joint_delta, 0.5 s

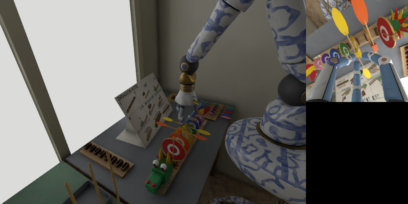R joints -21 20 -15 129 10 32 -34, 407 43 181, 1 0 -100, 85 53 0, 16, tips 0 -12 147, 19 11 146, -12 7 147. Torso joints 574. Base. Camera 186 618 592, 50 -73 -46, -84 -55 -4

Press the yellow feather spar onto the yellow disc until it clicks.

R515532514503516467485484t500507500i493496500m508495500
